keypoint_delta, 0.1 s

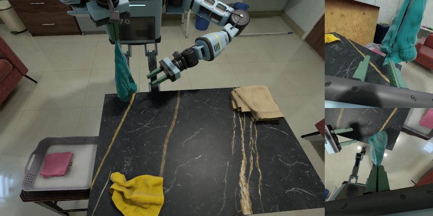R -162 335 542, -8 98 15, -82 2 -57, 2. L -42 555 558, -85 22 -48, -49 0 87, 40. Base. Camera 1471, 1 81 58, 100 -1 0

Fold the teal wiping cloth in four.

R503500502489500495500500497 L503501494498500507495500505 B500500500
